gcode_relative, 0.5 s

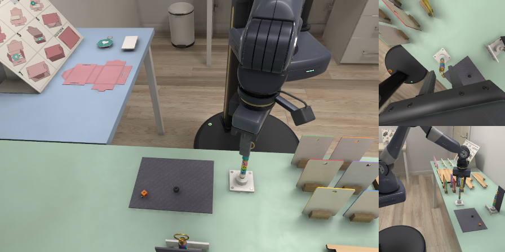R 503 -253 152, 0 1 -100, 77 -63 -1, 34. Camera 819 -419 566, -69 9 -72, 18 98 -4

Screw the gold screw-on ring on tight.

G91 G1 X-14.6 Y8.9 Z59.8 A0.0 B0.0 C0.0 S38.4
